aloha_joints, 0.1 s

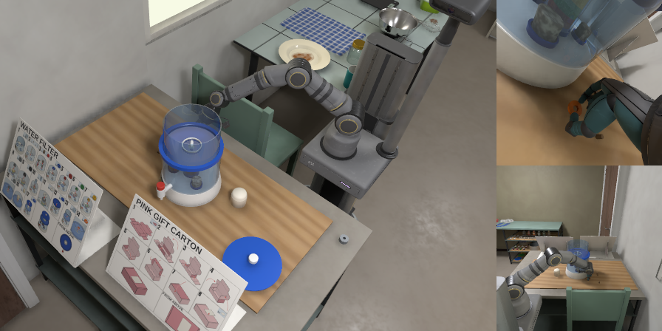R joints 66 51 10 77 36 28 -71, 410 -447 36, 0 0 -100, 94 -34 0, 13, tips 14 21 91, 15 56 91, 5 38 54. Torso joints 488. Base. Camera 1317 350 1317, -57 -34 -75, -61 78 11
[1.157, 0.891, 0.171, 1.351, 0.628, 0.488, -1.231, 0.16, 0.014, 0.021, 0.091, 0.015, 0.056, 0.091, 0.005, 0.038, 0.054, 0.488, 0.000, 0.000, 0.000]

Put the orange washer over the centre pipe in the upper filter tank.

[1.119, 0.782, 0.122, 1.350, 0.594, 0.582, -1.134, 0.00, 0.015, 0.025, 0.089, 0.015, 0.052, 0.090, 0.005, 0.038, 0.054, 0.488, 0.000, 0.000, 0.000]
